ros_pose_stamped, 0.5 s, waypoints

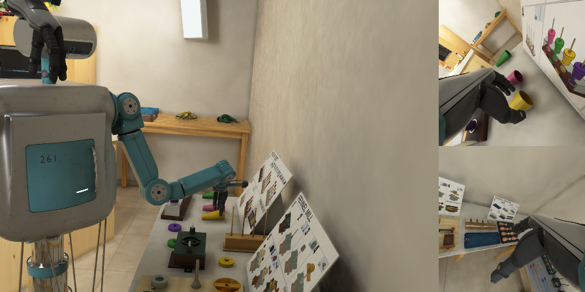R 438 -177 611, 0 0 -100, 100 0 0, 96, tips 15 -12 123, 21 106 124, 4 106 125. L 122 655 45, -1 -1 -100, 83 -56 0, 50, tips 15 -14 124, 21 -79 125, 4 -80 125. Base. Camera 1221 -502 662, -68 70 -21, 70 71 7
right_pose: {position: {x: 0.4382, y: -0.1772, z: 0.6106}, orientation: {x: -0.707, y: -0.707, z: 0.001, w: 0.001}}
right_gripper: {position: 0.0960}
right_thumb: {thumb_x: 0.0150, thumb_y: -0.0120, thumb_z: 0.1231}
right_index: {index_x: 0.0212, index_y: 0.1056, index_z: 0.1243}
right_middle: {middle_x: 0.0040, middle_y: 0.1063, middle_z: 0.1253}
left_pose: {position: {x: 0.1217, y: 0.6552, z: 0.0450}, orientation: {x: 0.884, y: 0.468, z: -0.005, w: 0.001}}
left_gripper: {position: 0.0502}
left_thumb: {thumb_x: 0.0153, thumb_y: -0.0143, thumb_z: 0.1243}
left_index: {index_x: 0.0210, index_y: -0.0792, index_z: 0.1254}
left_middle: {middle_x: 0.0036, middle_y: -0.0797, middle_z: 0.1254}
base: {forward: 0.0000, left: 0.0000, turn_left: 0.000}

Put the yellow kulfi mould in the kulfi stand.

left_pose: {position: {x: 0.1219, y: 0.6555, z: 0.0262}, orientation: {x: 0.886, y: 0.464, z: -0.004, w: 0.000}}
left_thumb: {thumb_x: 0.0155, thumb_y: -0.0143, thumb_z: 0.1243}
left_index: {index_x: 0.0210, index_y: -0.0791, index_z: 0.1254}
base: {forward: -0.0001, left: 0.0001, turn_left: 0.000}
